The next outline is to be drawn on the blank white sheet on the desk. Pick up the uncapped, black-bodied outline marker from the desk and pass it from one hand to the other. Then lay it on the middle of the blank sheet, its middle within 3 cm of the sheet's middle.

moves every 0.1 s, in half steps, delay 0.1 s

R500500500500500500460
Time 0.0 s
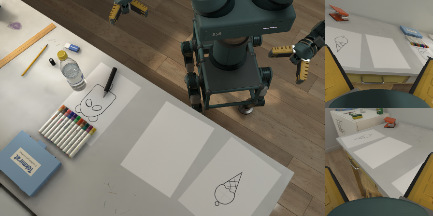C565 R454739456531507405405492469087e453653491 L583735394423507436436484575087e653655443

R493506493506504500500
R482516484513512498500
R469530472521518498500
R457544464527522497500
R452554461528526499500
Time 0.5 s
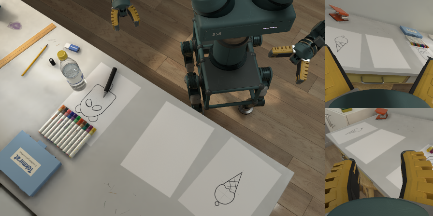C565 R450743452522517404403497477049e453652489 L583735394423507436436484575087e653655443

R450560460530528497500
R453562462530526497500
R456566462532526497500
R460568466531528499500
R462572468531528499500
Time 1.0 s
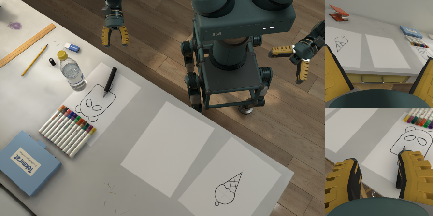C565 R437759442501542409400502500048e450655484 L583734394424507436436484575087e653655443

R468572470531528499500
R475568474532526497500
R484556482530524497500
R491542489525522499500
R497526494517514499500
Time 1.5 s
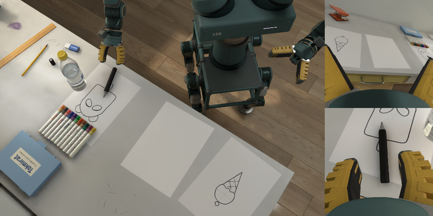C565 R430776435483564425403501523048e447661476 L583735394424507436436484575087e653655443

R500512497
hold
hold
R500502500500502500497
R498512496
R497526492500500500500e483526498
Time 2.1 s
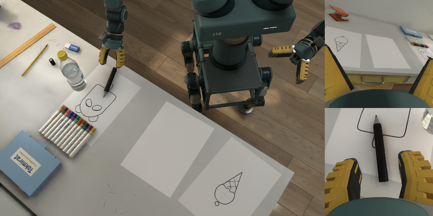C565 R430779435480568430404500528048e447661473 L583734394423507436436484575087e653655443

R497536489e476536497
R497542492
R498538493
R498532496
R500522500
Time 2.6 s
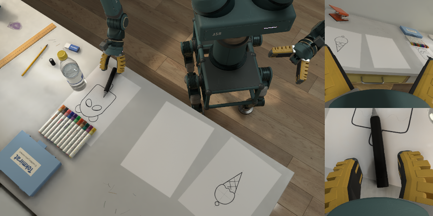C565 R430787433480568430404500528047e441670472 L583735394423507436436484575087e653655443

R500516500500500500462
hold
R500504497
hold
hold
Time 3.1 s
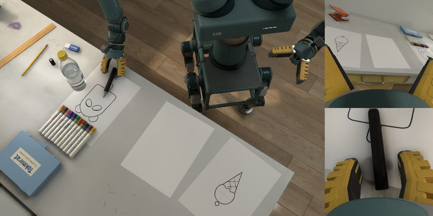C565 R429791432480568429404500528047e439674471 L583735394423507436436484575087e653655443

hold
hold
hold
hold
hold
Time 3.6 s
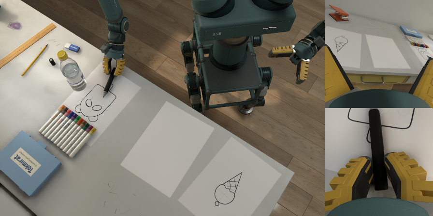C565 R430791432480568429404500528016e439674471 L583734394423507436436484575087e653655443

hold
R499484499500500500494 L481504497497506494460
R500466497500498500500 L459508492495514490460
R502450491500490503500 L434514486492520488460
R508444486497478506500 L419518482489522485500
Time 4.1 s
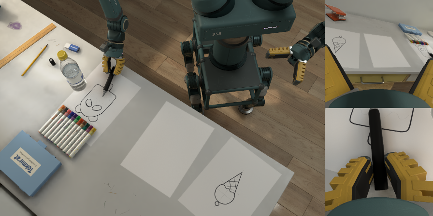C565 R429788432480568429404500527016e441670471 L579735394421508439439487578087e652656441

R512446478496470507500 L410518480491522483500
R514450470496464507500 L409516478491524483467
R517456461495462509500 L409516478489524482500
R522464455495462509500 L411518478489524482500
R525474452495462509506 L411518478492522482500
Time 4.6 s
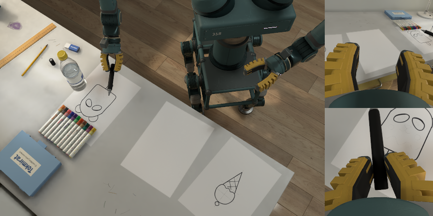C565 R433774425495565424400494501015e448660472 L557740388411516456456503590048e639660429

R526482448495460509500 L410518477491524483500
R528488447495462509500 L411516478491522483500
R527492444495462509500 L411516478489524482500
R526494445496462510500 L411516478489524482500
R526496448498462509500 L413518477491522483500
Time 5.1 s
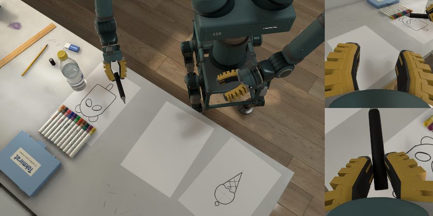C565 R440770412517562423407485467016e450659467 L533744382407527474478516596047e623665421

R529498445496462507500 L411518478491522483500
R527500444495462509500e496518475 L410518480489522482500
R527500444495460509500 L409518481489524482500
R528498447495462509500 L411518481491524483500
R528496447495462509500 L411520481491522483500
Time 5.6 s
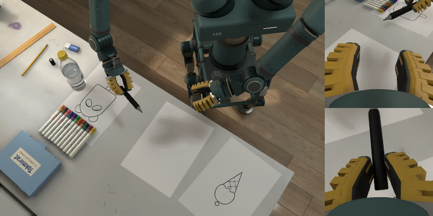C565 R447769397538562431425476438016e449663460 L509749377409540491502527596047e604671416

R528494447496462510500 L410522485489522482500
R528492447498462509500 L409524490489524482500
R526490448496464507500 L412524492491524483500
R520490458496468507500 L432524497491518486500
R514490470496474507500 L449518502491514489500
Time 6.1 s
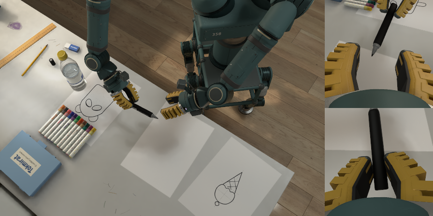C565 R454768383555563445453469418016e451666450 L486755373416553506527533590047e575680418

R508492486499484504500 L475510504495508493500
hold
L500500500500500500500
hold
L499500499
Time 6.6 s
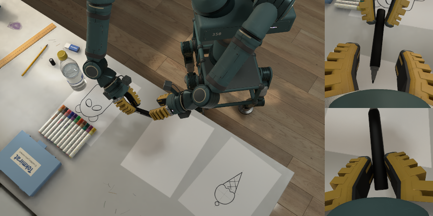C565 R456766379559564451465466413016e453667447 L479758373419558510536534587047e567684420

L492508500
L482516502
L473524503
L472524501
L479526499
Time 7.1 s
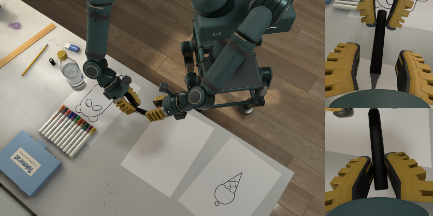C565 R456766379559564451465466413016e453667447 L474761374419558510536534587047e565688421

L487524496
L494520495
L496514496499500501462
L497506497
L497502500
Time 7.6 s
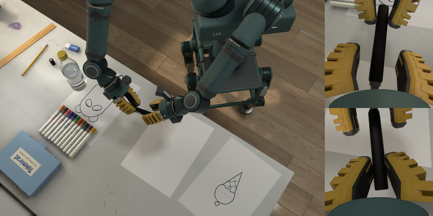C565 R456766379559564451465466413016e453667447 L472766373419558510536535587047e562695420

hold
hold
hold
hold
L499500501500500500494
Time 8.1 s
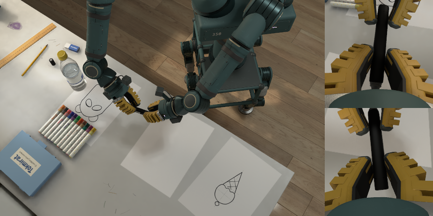C565 R456766379559564451465466413016e453667447 L471766373419558510535535587016e562695420

L499500501500500500494
hold
R501500499
hold
R501500499500500500533
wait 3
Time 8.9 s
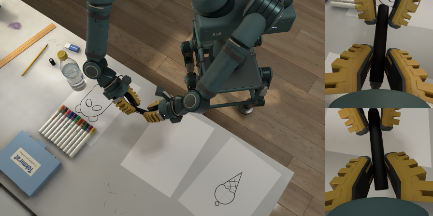C565 R456766379559564451465466413019e453667447 L471766373419558510535535587015e562695420

hold
hold
R497498503 L503502497503498500500
R485480519 L512512487507492498500
R470462538 L523522475513482498505
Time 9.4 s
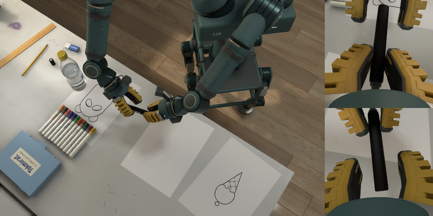C565 R456766380559564451465466413047e453667447 L472767373419558510535534588015e561695420

R454450561 L534528463517474499500
R449454576 L541530456521470498500
R451462574 L543534450522468496500
R460472561 L542534452520466496500e508516491
R469480545 L542538454521466498500
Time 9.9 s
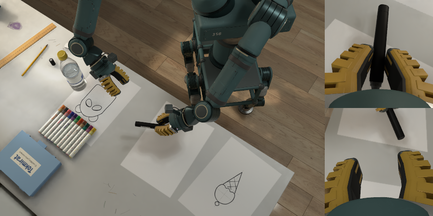C565 R444754396559564451464466413047e454658457 L481775362419559500512517598015e565699417

R476486532 L538540459521468498500
R487494518 L533542465520472496500
L524544474514476497500
L516540482507486498500
L509534490503496500500
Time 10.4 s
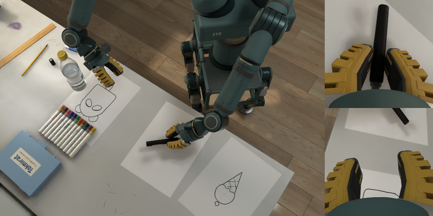C565 R440752402559564451465466413047e454657460 L490786353422561489487501599015e567706415

L505526494
L501522499500500500534
L500512500
L500506500
hold
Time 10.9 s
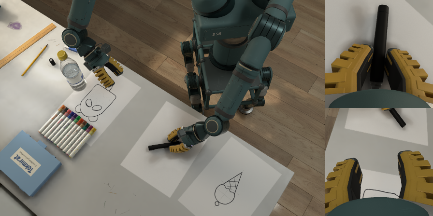C565 R440752402559564451465466413047e454657460 L491791352422562489486500599023e567712414

hold
hold
hold
hold
L501482501
L507462501
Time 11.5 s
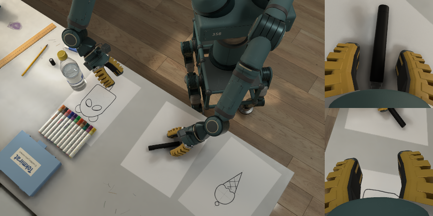C565 R440752402559564451465466413047e454657460 L491791352422562489486500599048e567713414

L518438501
L531428504
L543422504
L546426507
L538442506
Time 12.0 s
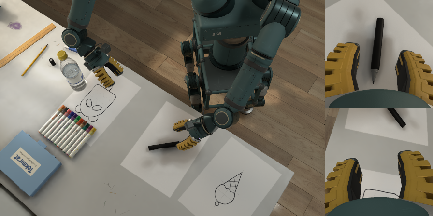C565 R440752402559564451465466413047e454657460 L498774353422561489486500599048e573695414

L526458505
L514476502
L506492500
hold
hold
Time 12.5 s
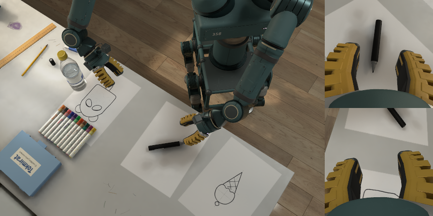C565 R440752402559564451465466413047e454657460 L503766354422562489486500599048e578685415

L500500500
hold
hold
hold
hold
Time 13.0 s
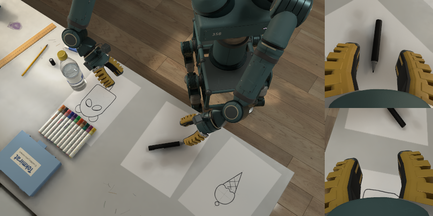C565 R440752402559564451465466413047e454657460 L503766353422562489487500599048e578685415

hold
hold
hold
hold
hold
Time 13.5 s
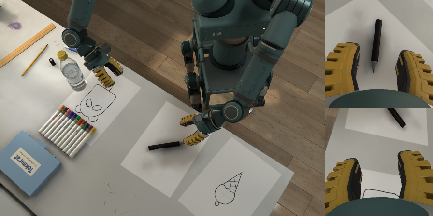C565 R440752402559564451465466413047e454657460 L503766353422562489487500599048e578685415

done
